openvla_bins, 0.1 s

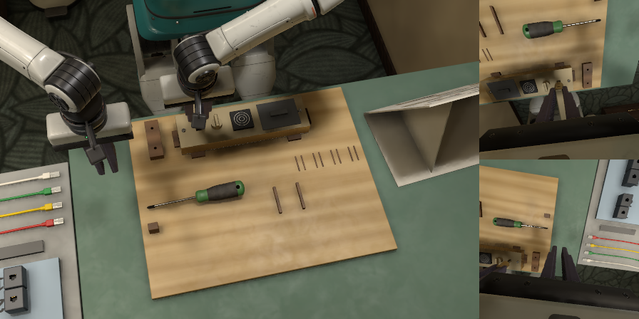R -245 11 1045, -2 46 89, -98 17 -11, 13. L -86 -94 1159, -7 26 96, -98 17 -12, 19. Base. Camera 1904, 3 -45 -89

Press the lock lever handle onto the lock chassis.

128 128 128 128 128 128 26 128 129 130 128 128 128 20 128 128 128
